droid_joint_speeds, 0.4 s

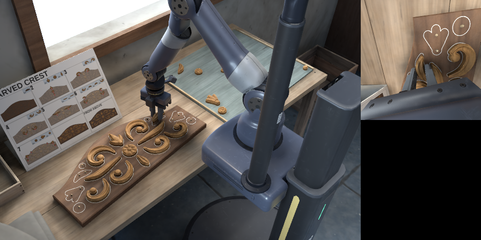R joints -16 54 97 0 29 91, 457 114 53, 0 0 -100, -96 -27 0, 23. Torso joints 572. Base. Camera -435 801 1136, 53 -48 -70, -67 -74 0

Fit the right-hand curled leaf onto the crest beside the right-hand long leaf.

[0.00, 0.07, -0.02, 0.00, -0.05, 0.00, 1.00, 0.000, 0.000, 0.000, 0.000]
